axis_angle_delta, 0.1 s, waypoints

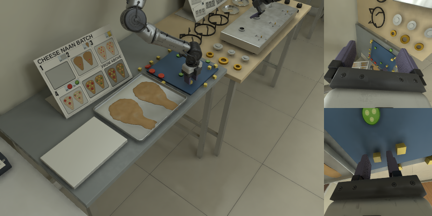R 292 -148 40, 0 0 -100, -28 96 0, 38. L 156 247 292, -64 -31 -71, 64 30 -71, 94. Base. Camera 1310 -779 1065, -63 29 -72, 41 91 1

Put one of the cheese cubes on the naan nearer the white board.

right position: 0.0 0.0 -1.1; rotation: 0.58 -0.64 -0.51 0.2; gripper: 1.5
left position: 0.0 0.0 0.0; rotation: 0.37 0.26 0.89 0.9
base: 0.0 0.0 0.0
